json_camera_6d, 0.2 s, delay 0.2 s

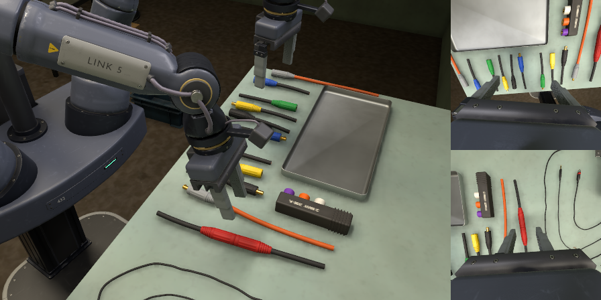R 14 85 660, 26 79 55, -40 61 -69, 42. L 104 -172 845, -1 75 66, -57 54 -62, 110. Camera 640, 1 -75 -66
{"right": {"position": [0.014, 0.085, 0.660], "rotation": [0.881, 0.041, -0.472, -0.395, 0.611, -0.685], "gripper": 0.042}, "left": {"position": [0.104, -0.172, 0.845], "rotation": [0.823, 0.380, -0.421, -0.568, 0.543, -0.619], "gripper": 0.110}}

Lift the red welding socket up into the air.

{"right": {"position": [0.047, 0.135, 0.709], "rotation": [0.875, -0.063, -0.480, -0.343, 0.619, -0.706], "gripper": 0.042}, "left": {"position": [0.105, -0.172, 0.846], "rotation": [0.823, 0.380, -0.422, -0.568, 0.543, -0.619], "gripper": 0.110}}
